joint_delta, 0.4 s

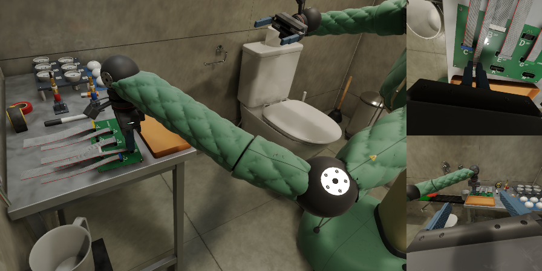R joints 65 45 -68 139 15 -41 -132, 619 48 270, 61 79 -7, 78 -58 23, 110. L joints 60 41 -43 71 -121 105 57, 937 465 35, 0 0 -100, 64 -77 0, 8. Torso joints 573. Camera 616 990 508, 17 -79 -59, -97 -25 5

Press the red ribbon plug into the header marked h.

R501500501503500497501500 L504523493570470492533537
